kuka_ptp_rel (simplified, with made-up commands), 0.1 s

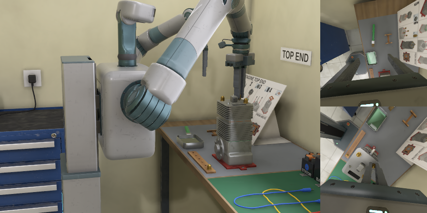R joints 145 -11 -131 84 -21 65 117, 519 130 1117, 0 1 -100, 87 49 0, 13. L joints 131 72 -96 115 117 -114 -43, 420 434 1165, 0 0 -100, 100 -2 0, 108. Torso joints 651. Base. Camera -190 -1445 1428, 23 95 -21, 97 -24 0

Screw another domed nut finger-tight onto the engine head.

R: GRIP(0.0)
